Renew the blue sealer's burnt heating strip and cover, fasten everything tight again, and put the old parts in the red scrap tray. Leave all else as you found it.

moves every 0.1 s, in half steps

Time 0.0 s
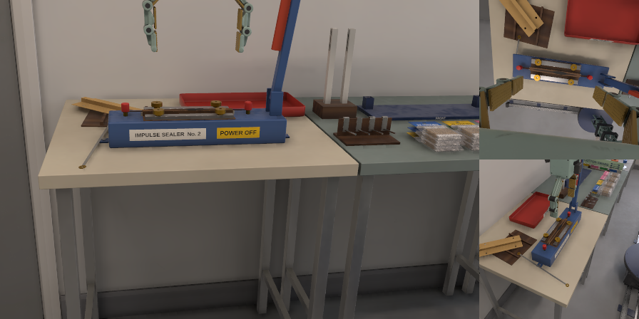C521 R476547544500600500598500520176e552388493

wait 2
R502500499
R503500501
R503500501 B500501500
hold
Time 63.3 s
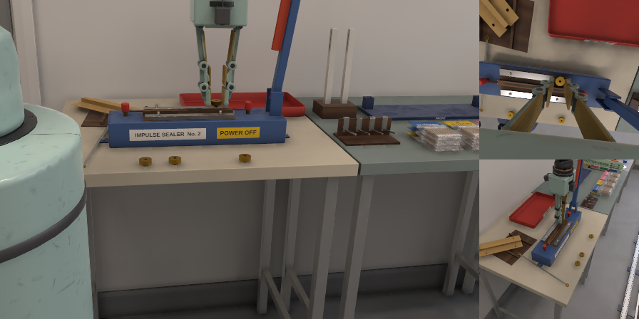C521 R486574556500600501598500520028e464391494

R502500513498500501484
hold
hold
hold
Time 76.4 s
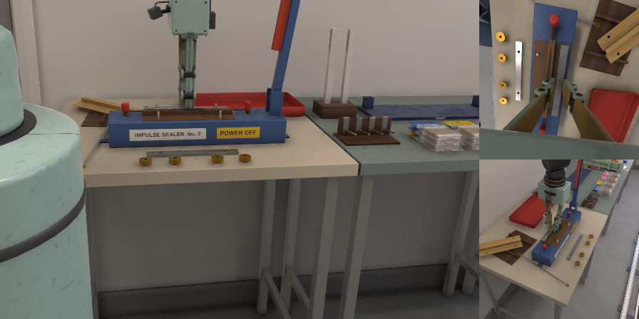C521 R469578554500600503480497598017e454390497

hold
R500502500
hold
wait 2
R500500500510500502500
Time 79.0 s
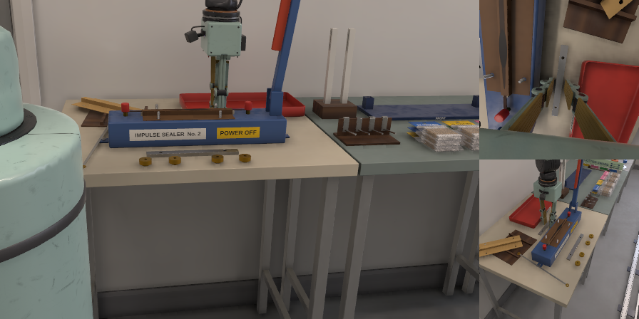C521 R487593577500600500480500598030e465413511

hold
R500482500
R499458498
R498428496
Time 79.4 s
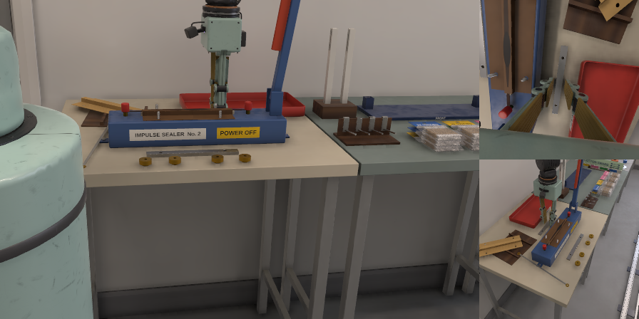C521 R487589576500600500480500598030e465410509

R495414489500500500504
R480420465
R465438439
R454464420
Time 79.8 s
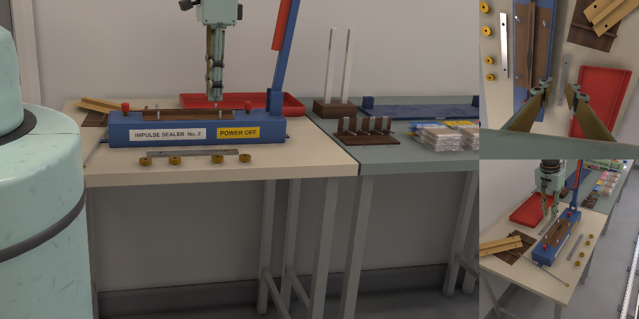C521 R483573569500600501480499598034e461395499

R449476411
R450488413
R455490422
R467494443
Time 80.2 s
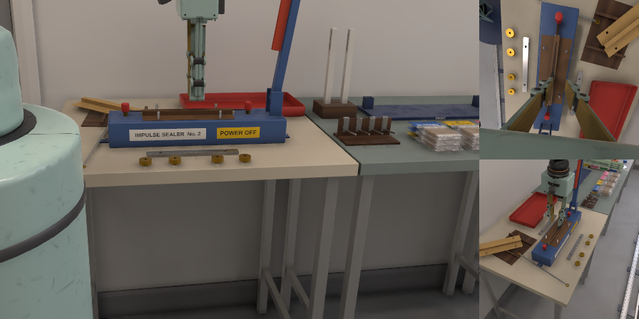C521 R474570553501600502480498598034e455384491

R479496466
R490500485
hold
hold
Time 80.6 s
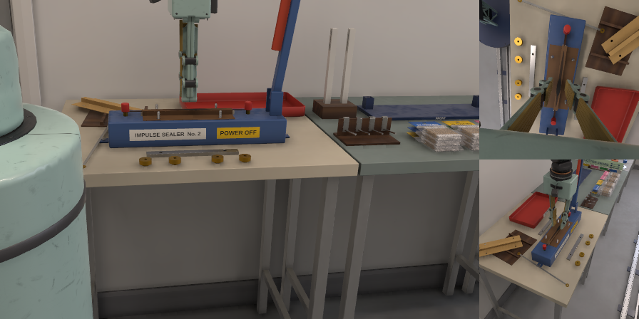C521 R471569546500600501480499598034e454382489

hold
hold
hold
hold
R500520500
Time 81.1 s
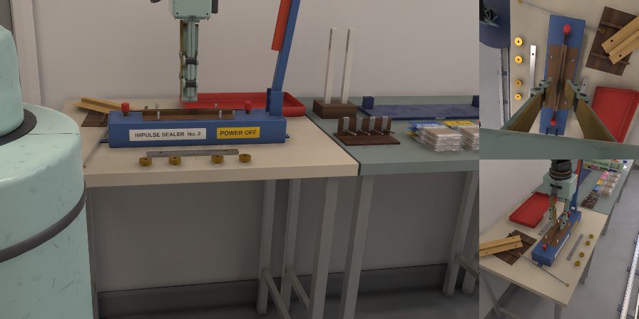C521 R471569547500600500480500598034e454382489

R498540501
R498546501
R498534501500498500473
R500516500
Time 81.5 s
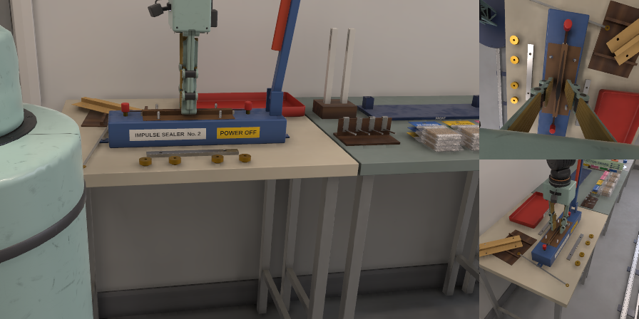C521 R470577547500600500479500598034e455388494

hold
hold
hold
hold
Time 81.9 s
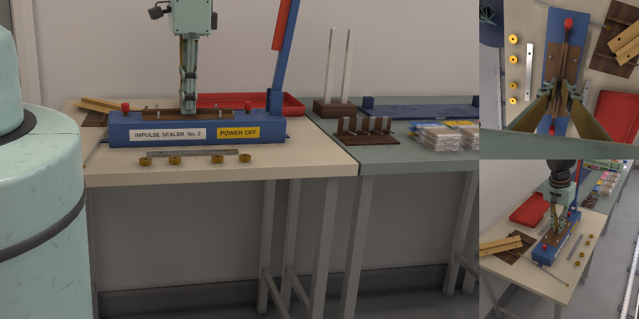C521 R470577547500600500479500598014e455388495

hold
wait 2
R500490500
R500480500
R500468500
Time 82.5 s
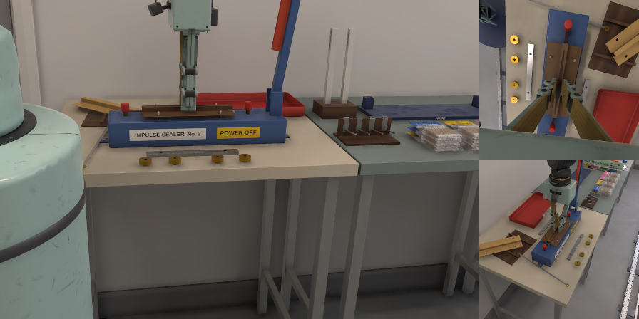C521 R470575547500600500479500598014e455387494

R501464502
R504466513
R512476530
R523490556
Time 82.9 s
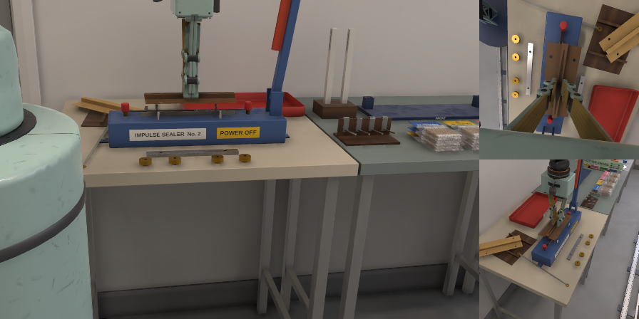C521 R472568551500600500479500598013e454383491

R535498579
R539506592
R540512594
R541516596
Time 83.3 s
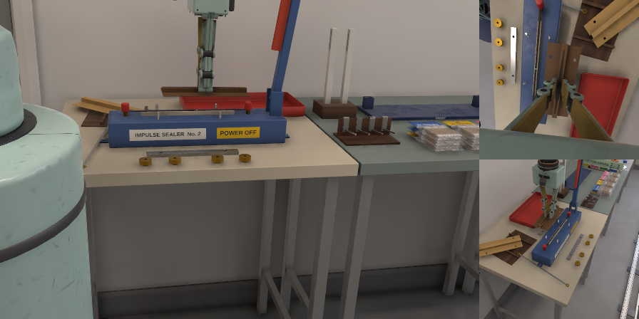C521 R479569568499600497479502598013e458393499

R541518596505498497500
R538520595
R538520595
R539520597
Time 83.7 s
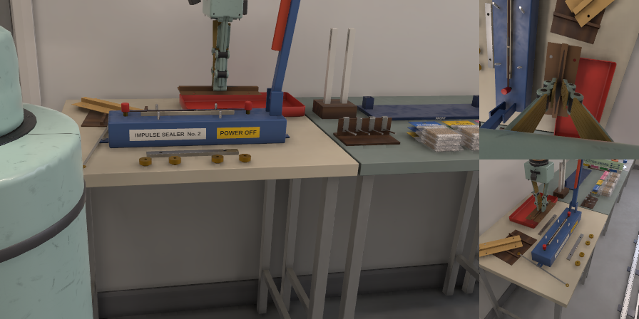C521 R487573588499600497478502598013e462407508

R541520596
R538520595505498497500
R538520595
R535518590
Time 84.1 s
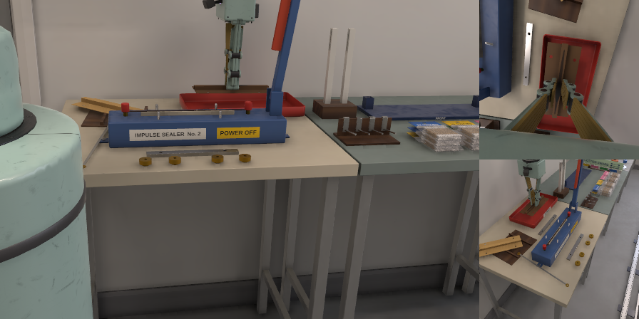C521 R496577611499600497477503597013e466426518

R533518580
R524514557
R516510537
R506502517
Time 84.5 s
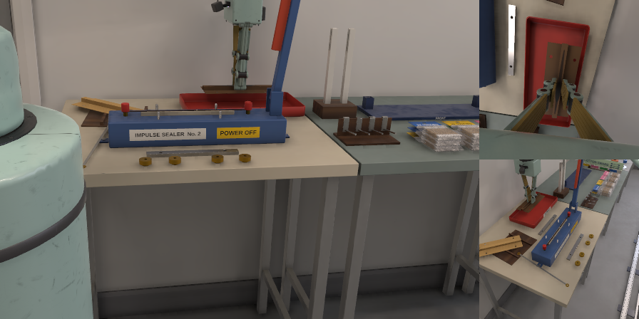C521 R500579621500600499477501597013e468440523

hold
hold
hold
hold
hold
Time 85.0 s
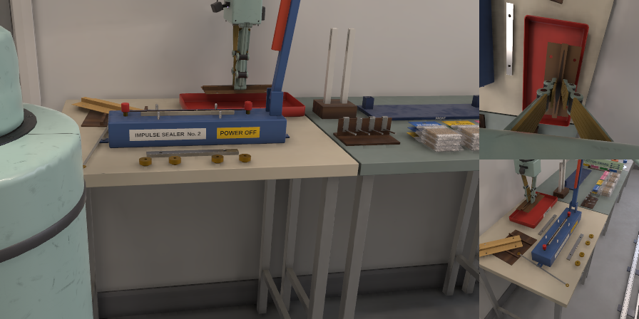C521 R500579622500600500477500597013e468439523

hold
R501516502501498502500
R502534504
R501550502
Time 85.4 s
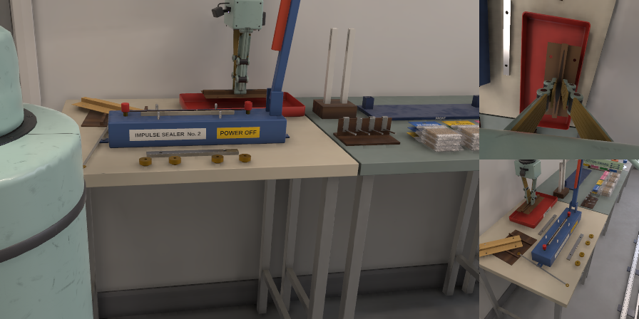C521 R500583622499600500477500597013e469442524

R500550500
R500538500
R500524500502500499520
R500508500
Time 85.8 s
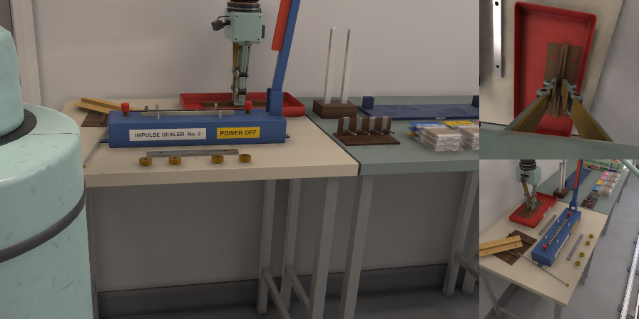C521 R500591622499600500477500597016e469447525

hold
hold
R500500500
hold
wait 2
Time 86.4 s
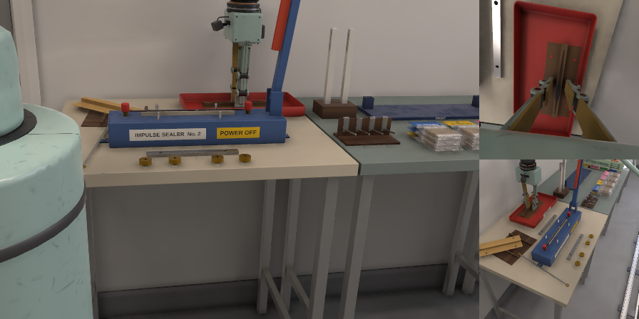C521 R500592622500600500477500597034e469447525

R500480500
R500460496500506500500
R502450477499532498500
R503460456501558497500
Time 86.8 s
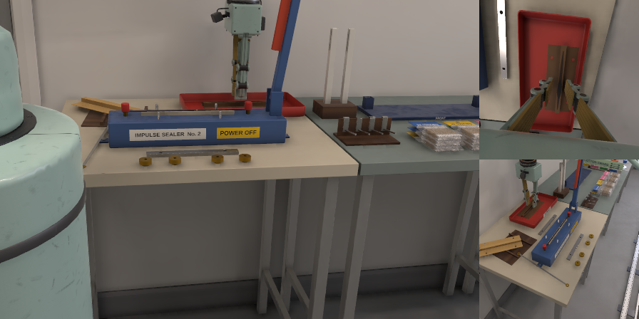C521 R501585620500600500486500599034e469440523

R503470443501574497500
R503476438501580497500
R503484438499580498500
R503484438499580498500
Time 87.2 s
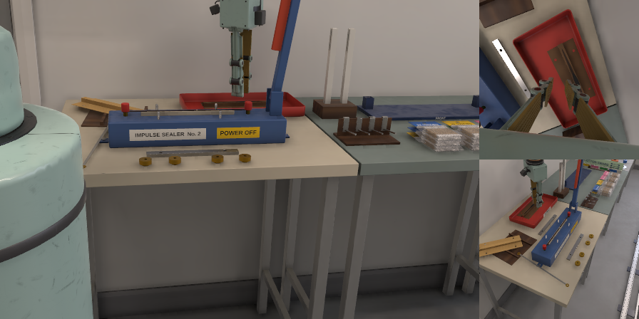C521 R501580609503600502535497594034e468424516

R504482440501580497500
R502484441501580497500
R504484440502580499500
R502484441502578499500
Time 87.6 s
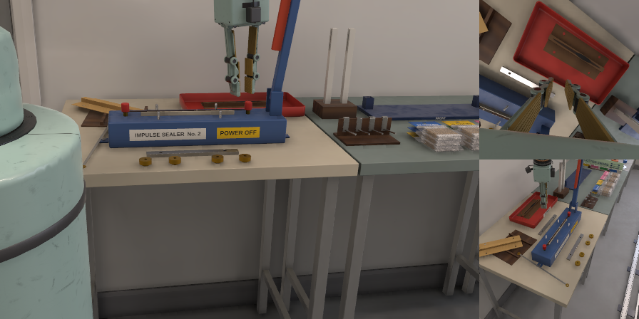C521 R502576595506600503586493551034e468413510

R503484443502578499500
R503484443502578499500
R505486442502576499500
R503486443504576500500
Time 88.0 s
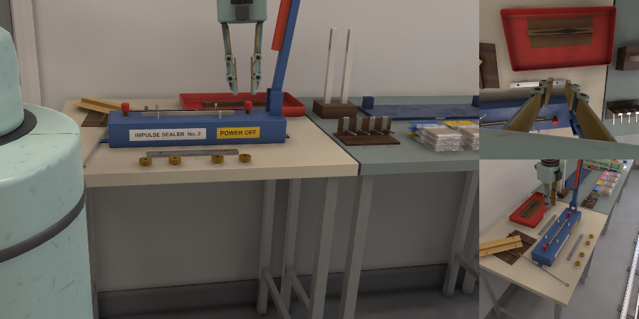C521 R503573582508600503600492496034e468403503

R503484443504576500500
R502484441504578500500
R502484441504578500500
R503486443506576499500
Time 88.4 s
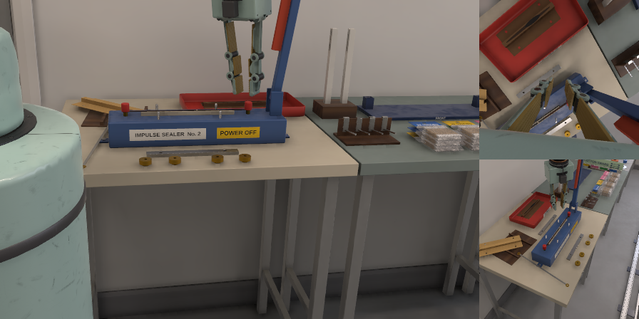C521 R504570570510599504581494442034e468395496

R503484443506576499500
R504486445506574499500
R504486445506572499500
R503490456504558500500
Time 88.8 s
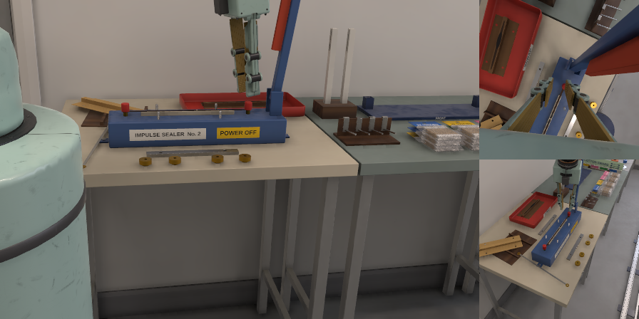C521 R505567558513599504538499408034e468387490

R501492470502538499500
R500498487498520501500
hold
hold
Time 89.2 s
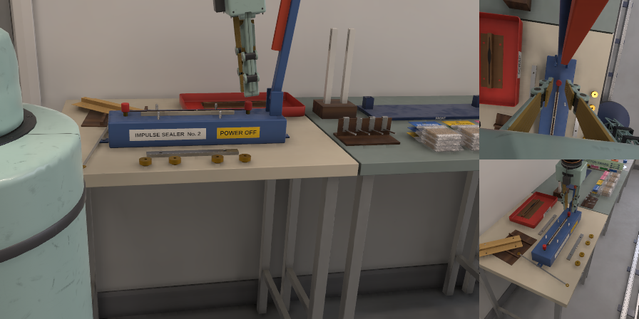C521 R505566554513599504520501402034e468386488

hold
hold
hold
hold
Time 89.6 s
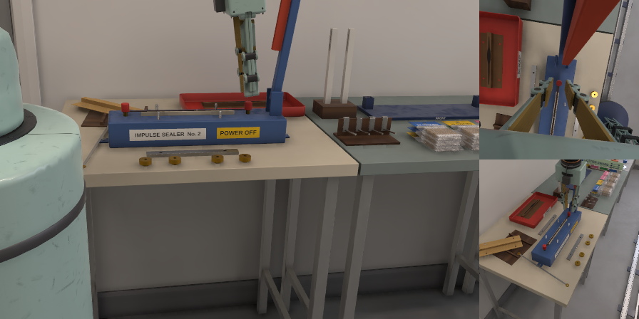C521 R505566554513599503521500402034e468386488

R499518498
R499536498
R500544500
R500534500502500499474
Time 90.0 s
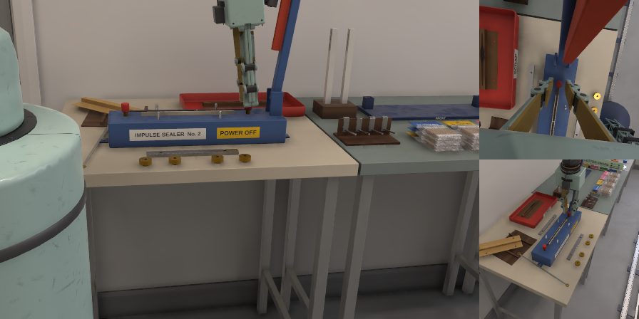C521 R505573554513599502520500402034e469390491

R500516500
hold
R500500500
hold
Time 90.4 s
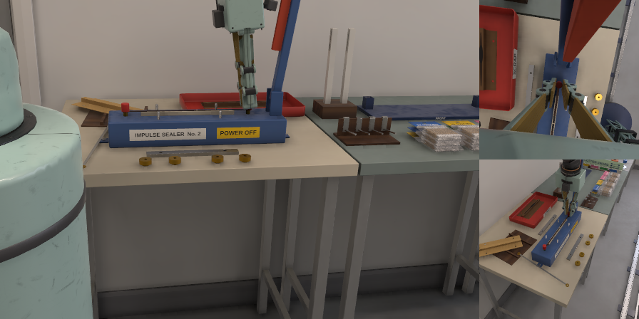C521 R505574554513599503520501402017e469391492

hold
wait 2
R500490500
R500478500
R500464500
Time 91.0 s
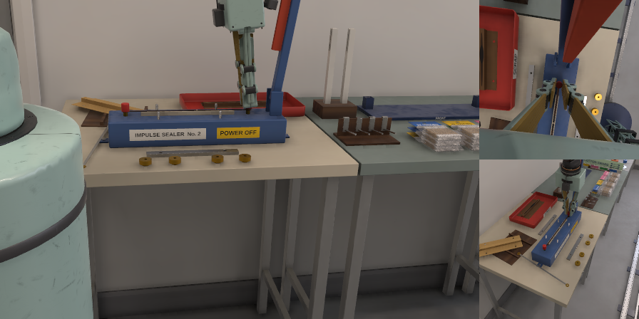C521 R505572554513599503520501402016e469390491

R501464497
R504474485
R510484466
R524504441
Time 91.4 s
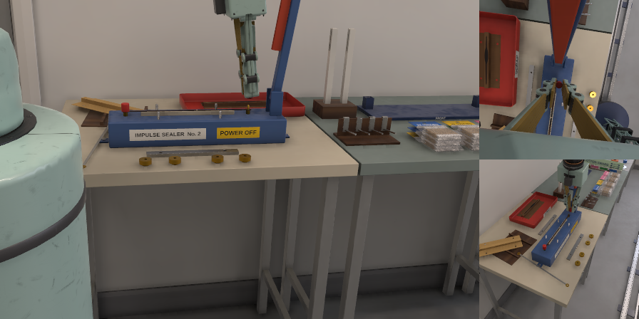C521 R506566550514599504520501402016e468385487

R540526422
R556544419
R563550424
R567552427
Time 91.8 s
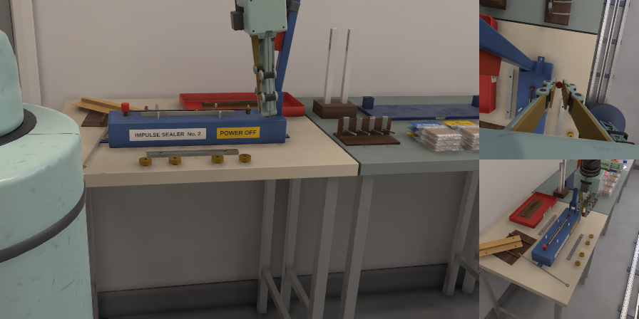C521 R517574534513599504521502402016e479386483

R564554431
R547562450
R526568471
R509554491
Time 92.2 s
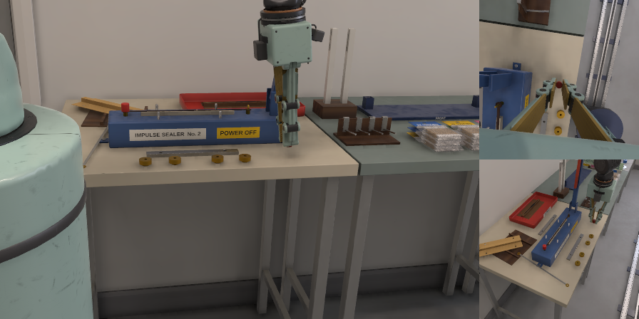C521 R527587523512599504520501402016e492394483

R503534501498500496517
R499514503
hold
hold
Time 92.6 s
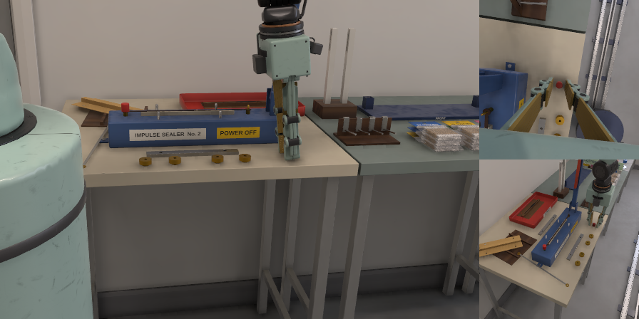C521 R528592523514599503520500402034e493398486

hold
hold
hold
R500480500
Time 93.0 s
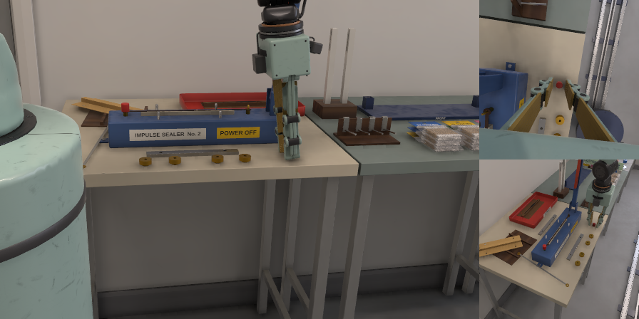C521 R527592523514599503520500402034e493398486

R494458501
R465442506501500502500
R433446513499500503500
R410452518497500504500
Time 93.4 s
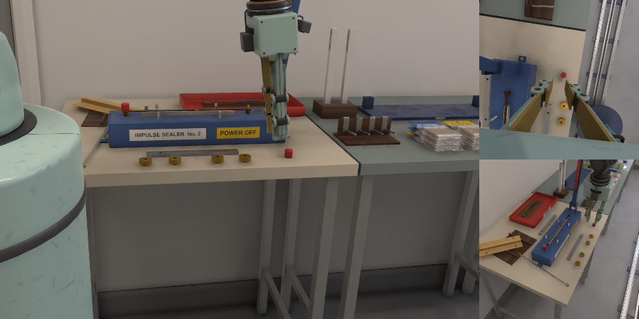C521 R518580525513599503521501402034e485389482

R398460519498500505500
R394466521499500507500
R393470519497500508500
R393476519497500508500
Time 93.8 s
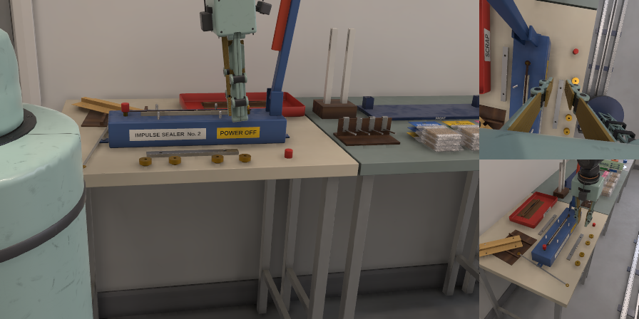C521 R496573529510599502520500402034e470381483

R392482520497500508500
R389486519497500508500
R390488521500500509500
R390490521500500509500
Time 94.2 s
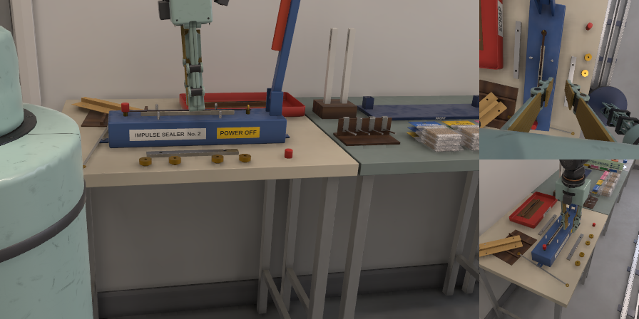C521 R475570532508600502520500402034e454378485

R390490521500500509500
R388492522498500510500
R390490521498500510500
R396490520
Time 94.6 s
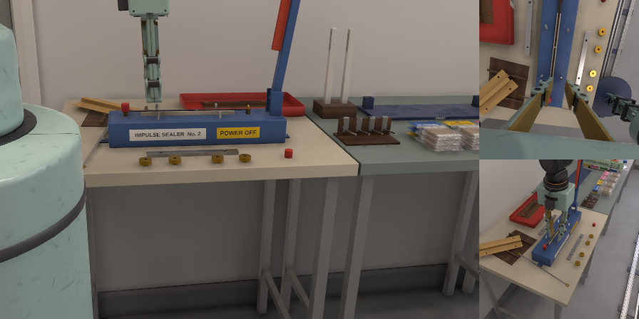C521 R449567537504600501520500402034e440376486

R405492520500500509500
R431494514
R457496508
R479498503
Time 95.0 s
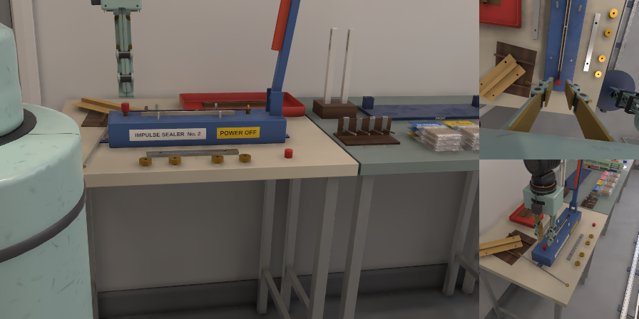C521 R436566539502600500520500402034e431375487

R492500502500500504500
hold
hold
hold
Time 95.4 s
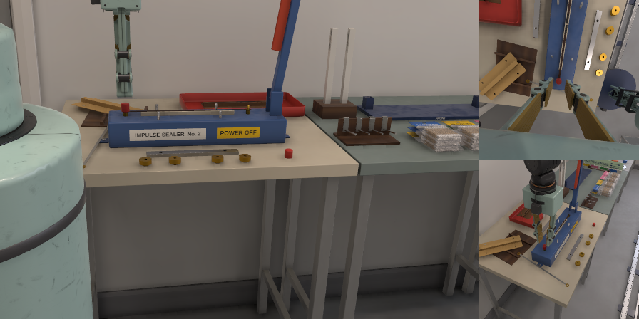C521 R436566539500600500520500402034e431375487

hold
hold
R501520502
R501540502
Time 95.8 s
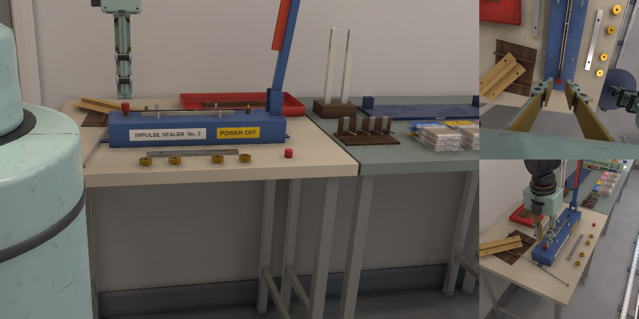C521 R436568539500600500520500402034e431376488

R501546502
R500532500500498500474
R500516500
R500508500500500500500
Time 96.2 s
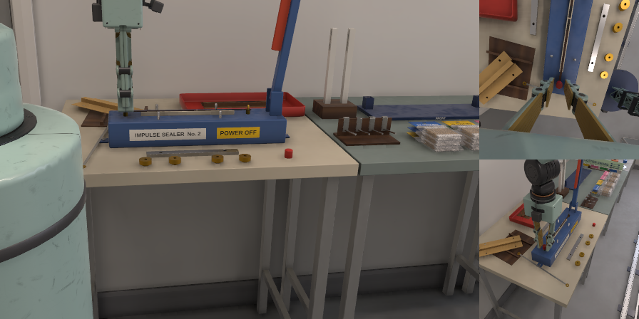C521 R436575540500600500521500402023e432381493

hold
R500498500
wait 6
R500496500
hold
hold
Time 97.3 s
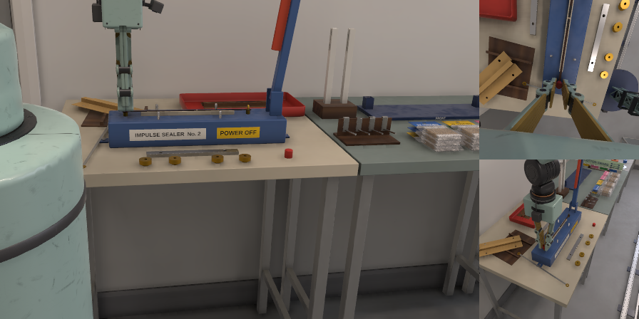C521 R436574539500600500521500402016e432381493

R500484500
R500472500
R499460498
R499470498
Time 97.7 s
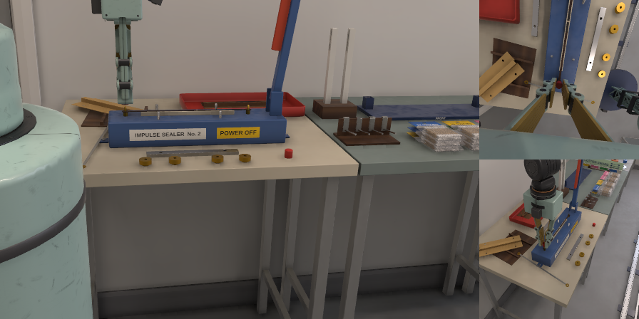C521 R436570539500600500521500402016e431378490

R501480488
R504486471
R507506447
R511524428
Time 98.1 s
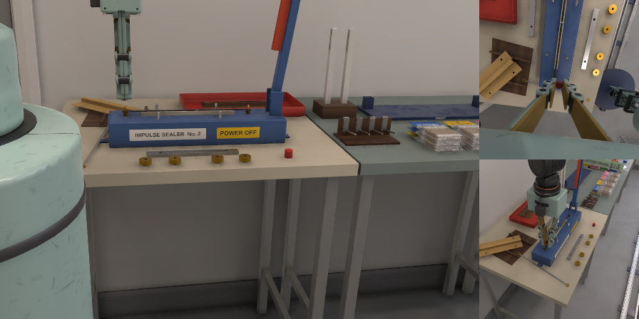C521 R437567535500600500521500402016e432375486

R513538418
R513546418
R509558424
R507570437
